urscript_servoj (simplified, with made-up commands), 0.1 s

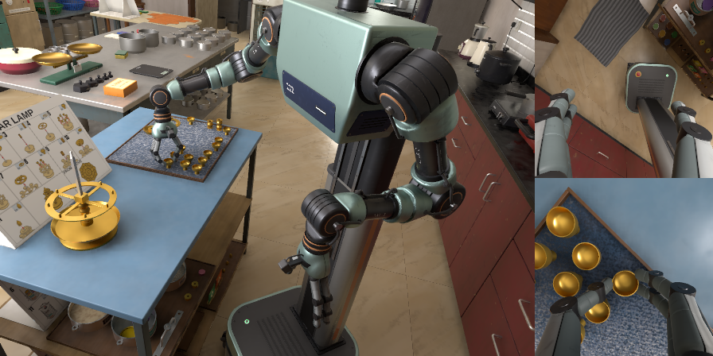R joints -14 54 84 67 -76 -18, 341 -505 820, -3 20 -98, 99 16 0, 28, tips 0 -22 145, 12 22 147, -12 23 146. L joints -40 0 140 0 -100 89, 203 236 876, 0 0 -100, -1 -100 0, 126, tips 0 75 145, 12 -74 147, -12 -74 147. Torso joints 799. Base. Camera 571 646 1526, -41 -73 -55, -90 43 10
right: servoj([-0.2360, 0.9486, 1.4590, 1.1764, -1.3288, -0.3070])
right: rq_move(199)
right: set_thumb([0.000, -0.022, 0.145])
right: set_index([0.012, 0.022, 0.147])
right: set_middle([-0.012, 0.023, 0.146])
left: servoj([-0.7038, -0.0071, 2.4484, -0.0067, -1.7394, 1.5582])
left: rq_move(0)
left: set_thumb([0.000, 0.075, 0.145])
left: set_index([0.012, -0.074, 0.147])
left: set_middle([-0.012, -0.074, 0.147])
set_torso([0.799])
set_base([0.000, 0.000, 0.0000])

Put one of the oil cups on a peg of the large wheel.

right: servoj([-0.2633, 1.0220, 1.5217, 1.2396, -1.3291, -0.2513])
right: rq_move(229)
right: set_thumb([0.000, -0.014, 0.143])
right: set_index([0.012, 0.015, 0.145])
right: set_middle([-0.012, 0.016, 0.144])
left: servoj([-0.7042, -0.0060, 2.4483, -0.0058, -1.7388, 1.5591])
set_base([0.000, 0.000, 0.0002])
